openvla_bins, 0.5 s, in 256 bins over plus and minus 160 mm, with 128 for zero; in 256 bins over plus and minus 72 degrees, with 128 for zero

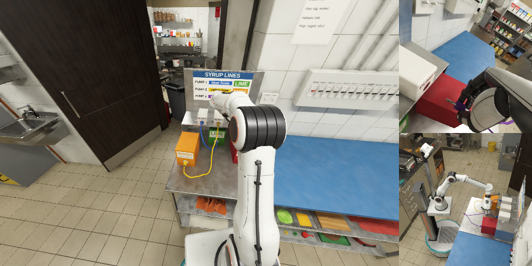R 239 8 870, 1 69 72, 99 9 -10, 13, tips 21 49 176, 34 86 178, 9 82 177, -15 61 79, -31 59 72. Base. Camera 795, 0 -77 -64

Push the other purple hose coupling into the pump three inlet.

134 100 157 124 131 130 0 128 128 128 128 128 128 128 128 128 128 128 128 128 128 128 128 128 128
